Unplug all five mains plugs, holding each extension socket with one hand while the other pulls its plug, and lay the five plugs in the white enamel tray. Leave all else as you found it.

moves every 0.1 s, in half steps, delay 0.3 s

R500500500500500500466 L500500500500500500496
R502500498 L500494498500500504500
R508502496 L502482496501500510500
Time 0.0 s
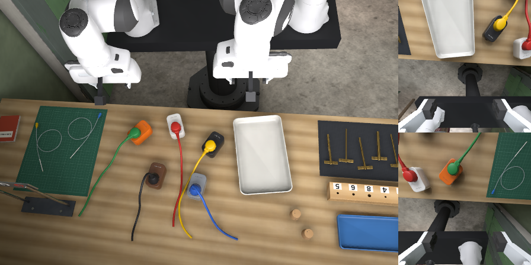C566 R411719387500600500400500504080e405621497 L514710381500600500400500504080e572624480

R518506493 L503476490501500520500
R529510486500502500500 L503478486502500530500
R539512480500506500500 L503486484502500536500
R547514478498508500500 L503488482500498538500
R553516475498510500500 L503488480500498538500
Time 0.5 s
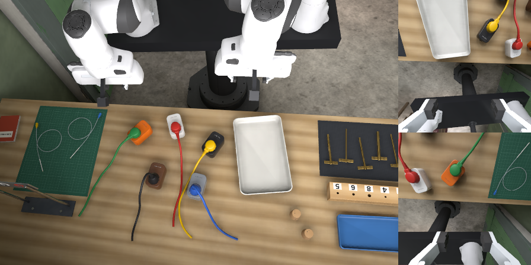C566 R415720384500600500400500505046e406621494 L515706378482598501402482504076e574623481

R553518473498512500500 L505490480502500538500
R553518473498514500500 L507494480502500540500
R555516473498514500500 L505494480502500540500
R553516473498512500500 L505494480502500538500
R553518473498512500500 L505496478502500538500
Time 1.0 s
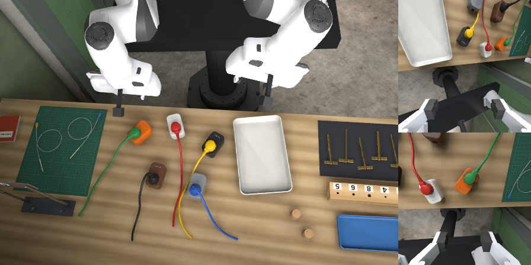C566 R428724378499600499401500515046e408623485 L516703373451587502413451503076e576623481

R553518475498512500500 L505496480500500538500
R553518473498514500500 L507496478502498538500
R551518473498514500500 L507496478502498538500
R553518475498512500500 L507496480502500540500
R553520475498512500500 L507498480502500540500
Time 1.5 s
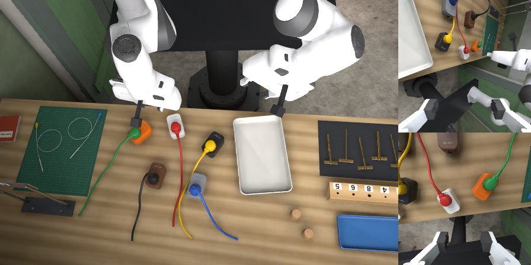C566 R444730370498600498404499530046e411627474 L517702367421562503439421502076e577624475

R553520473498512500500 L507498480502500538500
R553520473496512500500 L507498480502500538500
R551520475496512500500 L507498480502500540500
R553520475498512500500 L509500480502500540500
R553520473498514500500 L509500480502500538500
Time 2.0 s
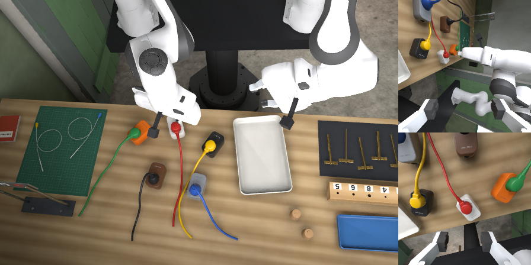C566 R457734363497600496408499540046e416633464 L518701362406533503467405501076e578628466

R551522473498514500500 L507498480502500538500
R551522473498512498500 L509500480502500540500
R549522475498512498500 L509500480502502540500
R547522478498512500500 L509500480502502540500
R543522478498508500500 L507500480502500540500
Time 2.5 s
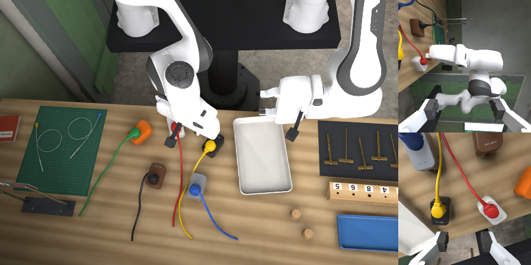C566 R472741355497600496415500552046e422641455 L521700355400493503507400500076e580635454

R537522480498506500500 L509502480502500540500
R527520485498504500500 L511502479502502536500
R522518491498502500500 L509502482502502532500
R512514493 L507504482501500524500
R506510496 L505504484501500514500
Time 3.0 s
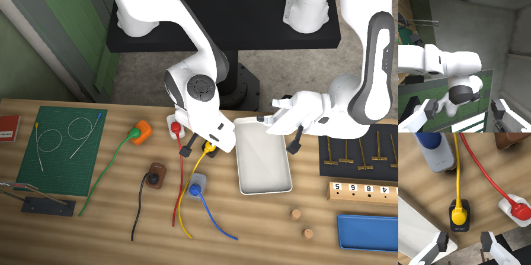C566 R482746350496600495419500558046e428650449 L523700349409459503541409499076e583646441

L505502488500500508500
hold
R500500500
hold
R500500500500500500496
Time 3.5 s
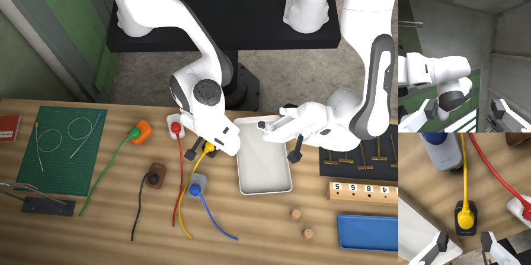C566 R483748349496600494419500558046e429652447 L525700346414450503550414499076e585652435

R498508500
R498520502 L500500500
R496538502500498500500
R498550500
R498546500
R498532500500500500460
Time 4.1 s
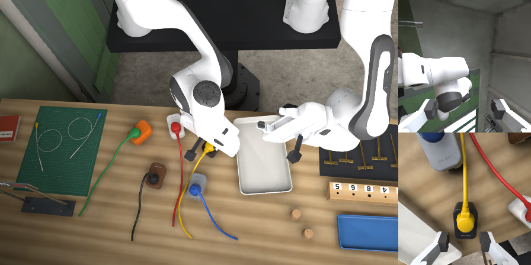C566 R483754349496600494418500558042e430653446 L525700346414450503550414499076e585652435

R500514498500500500460
R500512500500500500490
R500512500500500500490
R500512500500500500490
hold
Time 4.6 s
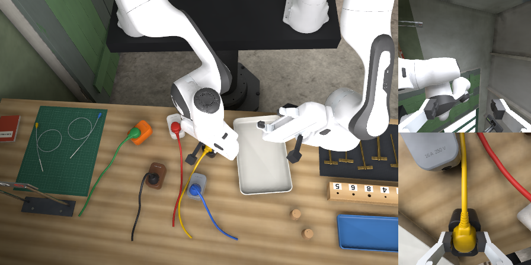C566 R482759349496600494418500558033e430656445 L525700346414450503550414499076e585652435

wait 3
R500494500
R500470500
R502430500500498496500
R504404500499494490500
R504406498501488480500
R504424498501482472500
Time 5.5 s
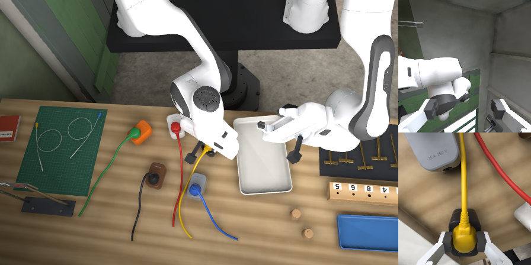C566 R483749349498600494418502557033e429653447 L525700346414450503550414499076e585652435

R506432498502480468500
R510432497502480468500
R512434495500480466500
R512436495500478466500
R512434495502478466500
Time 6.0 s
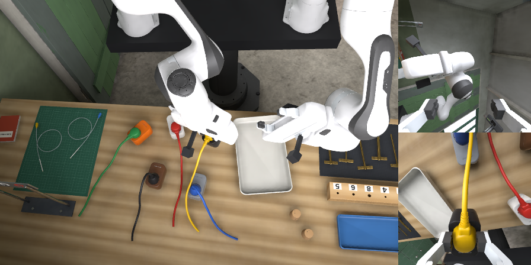C566 R485729349525597496412524542033e420644451 L525700346414450503550414499076e585652435

R516434495502480466500
R520436495502480466500
R524436495500478466500
R526438493500478466500
R528440491502480466500
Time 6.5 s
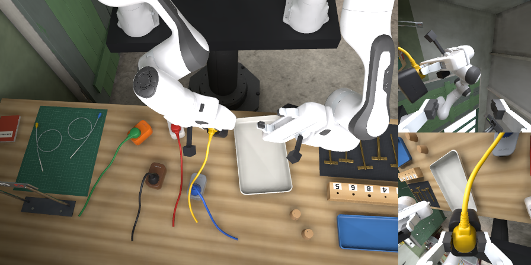C566 R489713348551586503416548526033e413642451 L525700346414450503550414499076e585652435

R534442490502480466500
R540448490500478466500
R546454490500478466500
R556466489502480466500
R567484489502482468500
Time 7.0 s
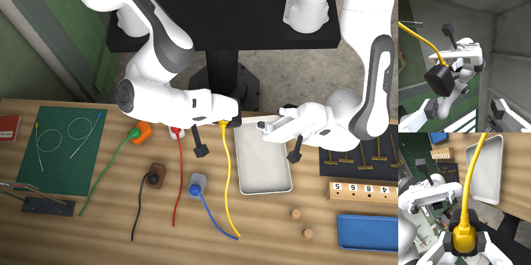C566 R499696345574565517433574509033e409648446 L525700346414450503550414499076e585652435

R576504490503484474500
R574522494501490484500
R564530499 L500500500500502500460
R546524500 L500500502500502500460
R528518499 L500500500500500500460
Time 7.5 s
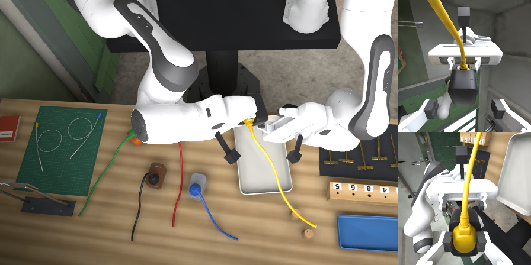C566 R515695343583549528449586502033e417665435 L525701346414450503550414499076e585652435

R512508499500502498500
R506502500 L500500500500500500460
L500500500500500500460
L500500500500500500490
L498500502500500500490
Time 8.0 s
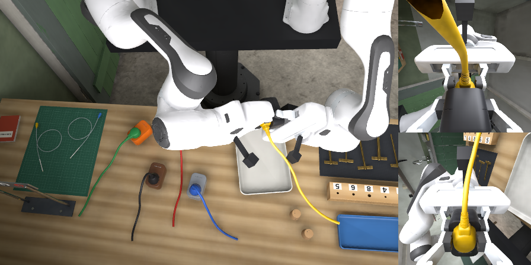C566 R522699343583548528450587502032e421670434 L525700346414450503550414499049e585652435

L498500500500500500490
hold
hold
hold
hold
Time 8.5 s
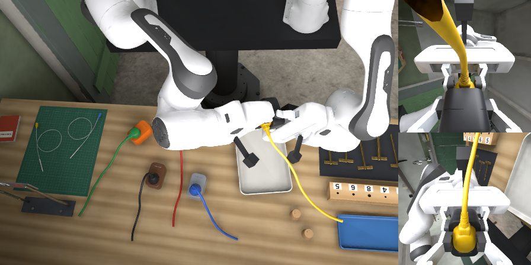C566 R522699343583548528450587502032e421670434 L525700346414450503550414499049e585652435

hold
hold
hold
hold
hold
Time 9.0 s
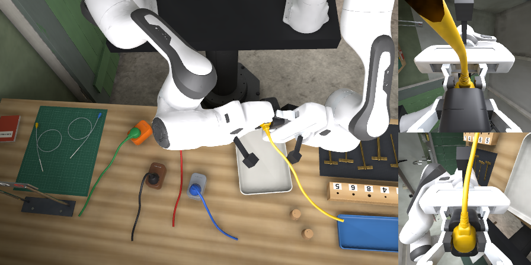C566 R522699343583548528450587502032e421670434 L525700346414450503550414499049e585652435

R500498500
R488492497
R476486491
R467482488
R465482484
R465484482
R465484480
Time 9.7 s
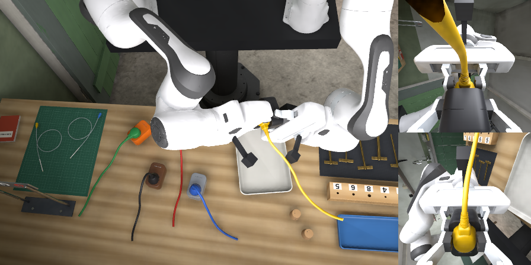C566 R520698343583547528450587502032e420669434 L523699346414449504551414499049e584652436

R475488485500502500490
R492498498500500500477
hold
L500498500
R500500500 L500500500
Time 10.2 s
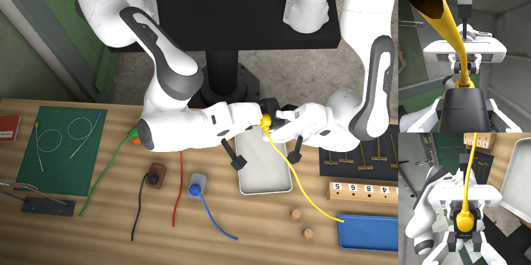C566 R515695340584547527450587502023e418668434 L525701346414450503550414498049e585652435

hold
hold
hold
hold
hold
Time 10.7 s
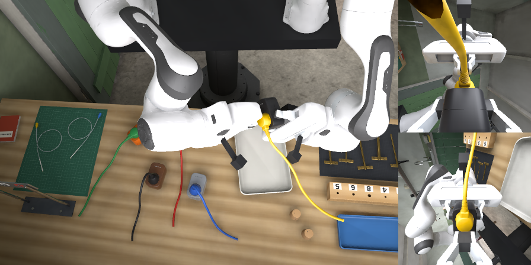C566 R515695340584547527450587502000e418668434 L525701346414450503550414498049e585652435

hold
hold
hold
R500500500500500500540
R500500500500500500540
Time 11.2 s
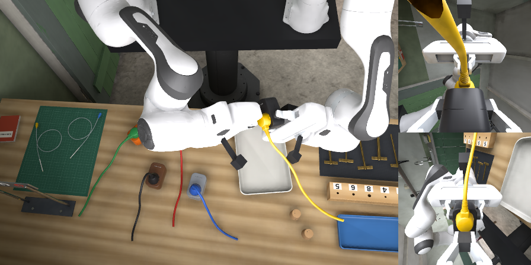C566 R515695340584547527450587502000e418668434 L525701346414450503550414498049e585652435

R500500500500500500540
R500500500500500500540
hold
hold
hold
R506504504
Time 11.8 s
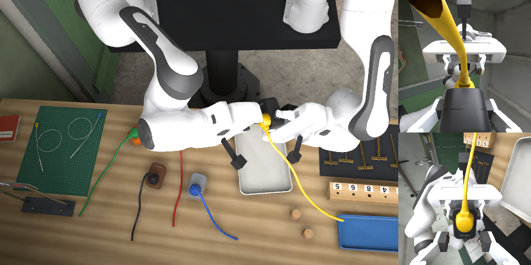C566 R515695340584547527450587502044e418668434 L525701346414450503550414499049e585652435

R516510507
R529516511
R535520512
R531518512
R520512509500500502500
R510506503
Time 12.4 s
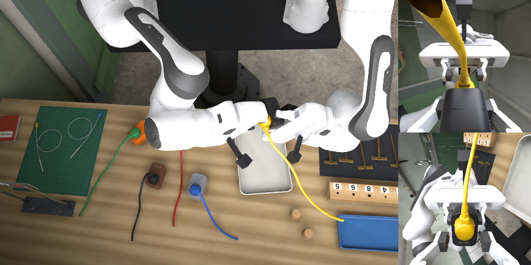C566 R521699343584547527450587502044e420669434 L525701346414450503550414498049e585652435

hold
hold
R500500500500500500460
R500500500500500500460
R500500500500500500460
hold
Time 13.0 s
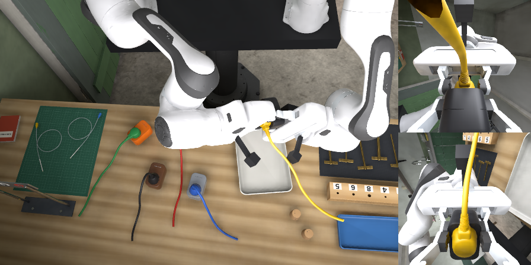C566 R523700343583548528450586502044e421669434 L525701346414450503550414499049e585652435

hold
R500500502500500500490
R500500502500500500490
R500500500500500500490
hold
hold
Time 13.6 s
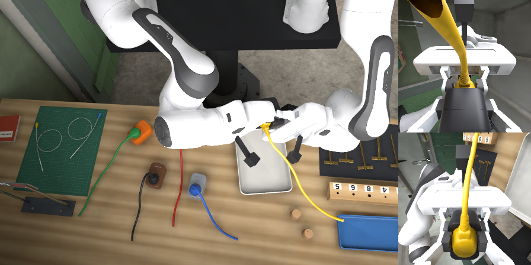C566 R523700343583548527450586502036e421669434 L525701346414450503550414498049e585652435

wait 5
R500500502500500500510
R500500502500500500506
hold
hold
hold
hold
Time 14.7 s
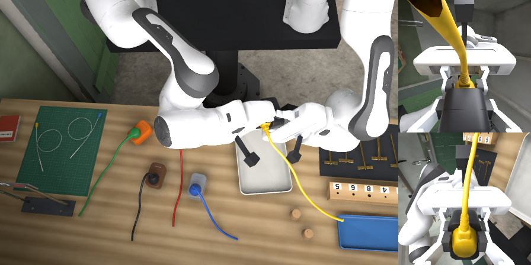C566 R523700343583548527450586502036e421669434 L525701346414450503550413498049e585652435

R500500500
R500500498
R498498498500500500460
R498500498500500500460
R498500500500500500490
R498500500500500500490
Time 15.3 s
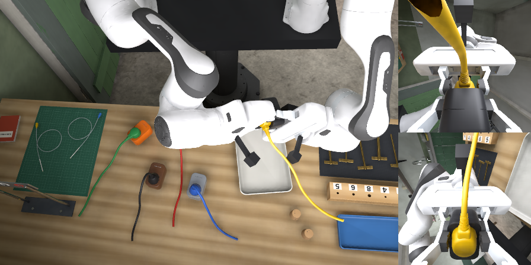C566 R523700343583548527450586502034e421669434 L525701346414450503550413498049e585652435

R498500500500500500490
hold
hold
hold
hold
R500500500500500500510
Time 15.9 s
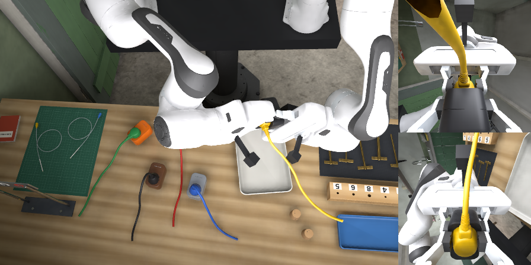C566 R523700343583548527450586502034e421669434 L524701346414450503550413498049e585652435

R500500500500500500507
R500500500
hold
hold
hold
R500500500500498500460
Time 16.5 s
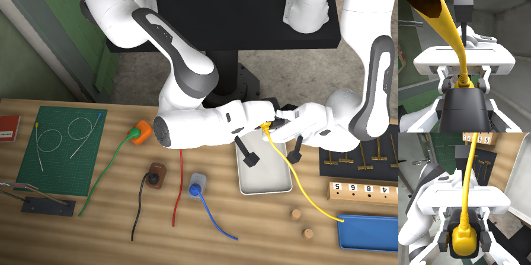C566 R523700343583548527450586502041e421669434 L525701346414450503550414499049e585652435

hold
hold
hold
hold
hold
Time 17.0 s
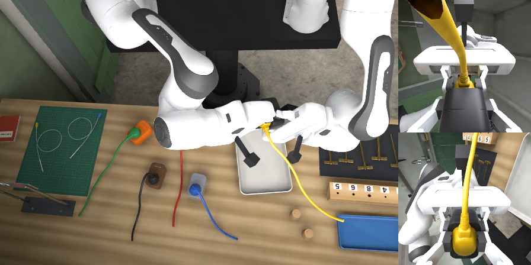C566 R523700343583548528450586501033e421670434 L525701346414450503550413499049e585652435

R488494497
R476488491
R467484488
R465484486
R465484482
R465484482
R467486480
R465486480
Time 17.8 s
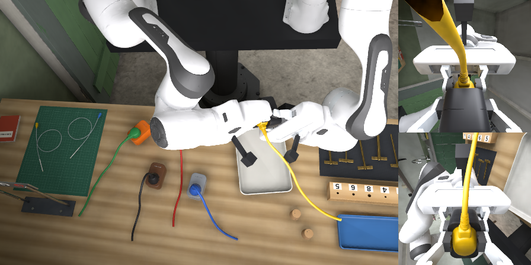C566 R520698343583548529450586501033e420668434 L522699346414450504550414499049e584652436

R465486480
R465484478
R465484478498504500500
hold
R500500500500500500500 L500500500500500500500
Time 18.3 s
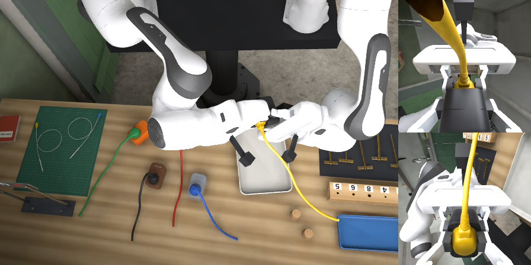C566 R519698343583548530450586502033e419668434 L521699346414450504550414499049e584652436

hold
L500500502
hold
hold
hold
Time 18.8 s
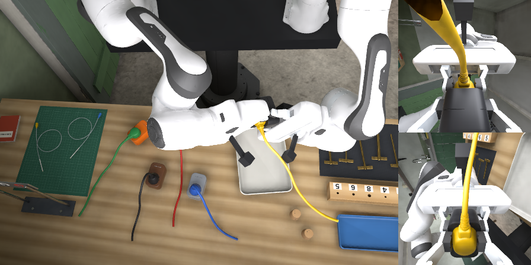C566 R519698343583548529450586502033e419668434 L521699346414450504550414499049e584652436

hold
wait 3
R488494497
R476488491
R467484488
R465484484
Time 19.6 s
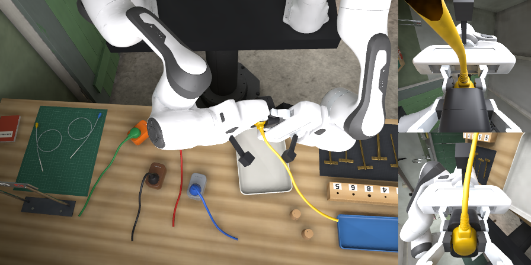C566 R519698343583548530450586502033e419668434 L521698346414450504550414498049e584652436

R465484482
R465484482
R467486482
R467486480
R467486480
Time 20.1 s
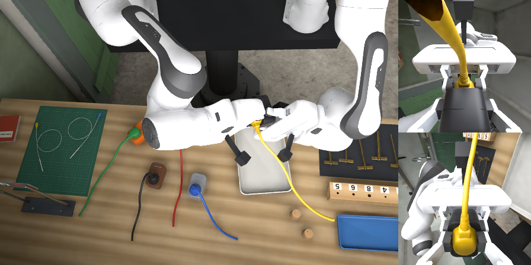C566 R516696343583547531450586502033e418667434 L518697347414449505551414499049e583651436

R467486480
R500500500500500500500 L500500500500500500500
hold
hold
hold
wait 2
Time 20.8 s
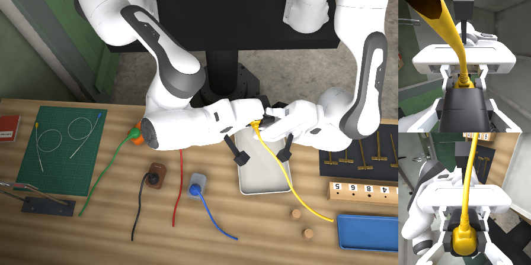C566 R516696343582547531450586502033e418667434 L518697346414449505551414499049e583651436

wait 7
R488494497
R476488491
R467484488
R465484486
R465484484
R465484482
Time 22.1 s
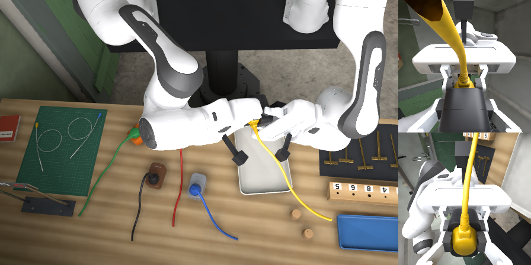C566 R514695343582547531450586502033e417667434 L516696347414449505551414499049e582651437

hold
R469488482
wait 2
R469486482
hold
R469486480
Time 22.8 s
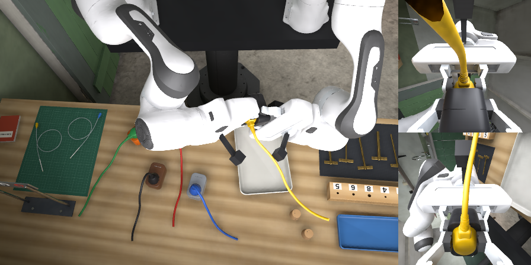C566 R513694344582547532450586502033e416666434 L515695347414449505551414499049e582651437

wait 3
R467488480
R467486480
hold
R467486480
hold
hold
R467486480
R465486480
hold
hold
R467486478
hold
